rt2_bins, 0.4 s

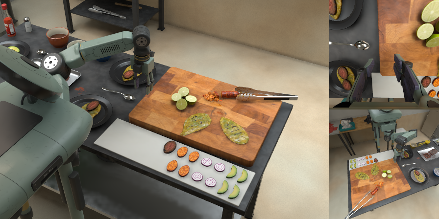R 689 -64 130, 1 1 -100, 0 -100 -1, 51. Base. Camera -512 -810 1228, 67 36 -66, 48 -88 1

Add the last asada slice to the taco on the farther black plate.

0 76 72 128 128 127 126 148 128 128 128
